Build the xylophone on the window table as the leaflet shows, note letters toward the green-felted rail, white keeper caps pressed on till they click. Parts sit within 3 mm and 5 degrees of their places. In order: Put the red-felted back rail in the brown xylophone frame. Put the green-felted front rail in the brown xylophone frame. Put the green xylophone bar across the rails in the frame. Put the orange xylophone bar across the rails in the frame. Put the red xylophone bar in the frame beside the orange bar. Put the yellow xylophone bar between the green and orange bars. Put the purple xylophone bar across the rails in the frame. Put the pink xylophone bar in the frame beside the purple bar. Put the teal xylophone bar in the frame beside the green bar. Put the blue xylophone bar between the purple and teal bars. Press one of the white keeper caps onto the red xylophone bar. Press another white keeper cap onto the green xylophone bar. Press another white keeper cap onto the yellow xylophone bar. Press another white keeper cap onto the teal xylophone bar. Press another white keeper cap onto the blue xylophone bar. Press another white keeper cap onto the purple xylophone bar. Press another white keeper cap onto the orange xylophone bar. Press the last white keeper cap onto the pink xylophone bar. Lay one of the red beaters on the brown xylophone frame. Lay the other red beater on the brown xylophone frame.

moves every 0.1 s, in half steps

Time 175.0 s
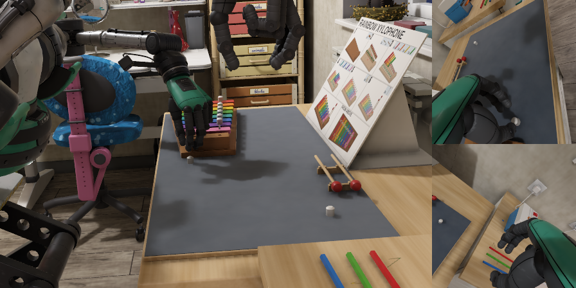C518 R511530420500600500600500504036t515521624i524573625m506572625r490540566l479539560e444527361 L481591537499600500446500584023t515472624i524434625m507434625r490460566l479461560e404540610

L499508502
hold
L500500500
L500502500
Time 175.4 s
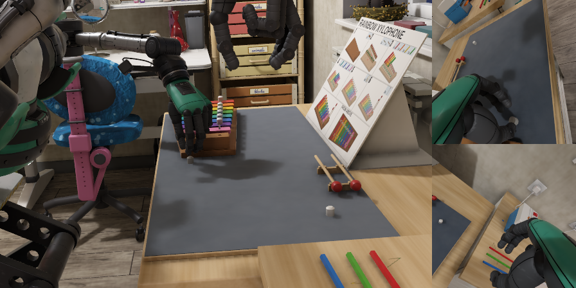C518 R511530420500600500600500504036t515521624i524573625m506572625r490540566l479539560e444527361 L481592537500600500446500584023t515472624i524434625m507434625r490460566l479461560e404540610

L502514504
L505526508502500501500t500498500i500503500m500502500
L503530507t500496500i500502500r500500499
L501524503t500498500i500502500r499500500
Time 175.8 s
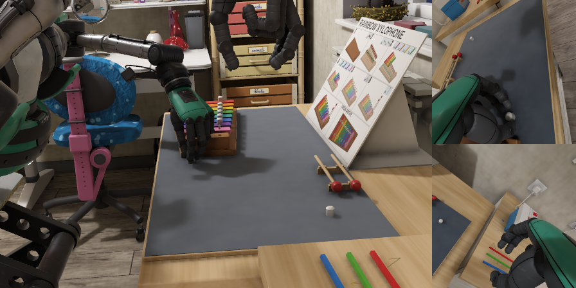C518 R511530420500600500600500504036t515521624i524573625m506572625r490540566l479539560e444527361 L481597538499600500446499584020t515471624i524436625m507435625r490460566l479461560e405540610

L500512500t500497500i500502500m500501500
Lt500501500i500501500
hold
Lt500498500i500503500m500502500r501500500
Lt500496500i500505500m500505500
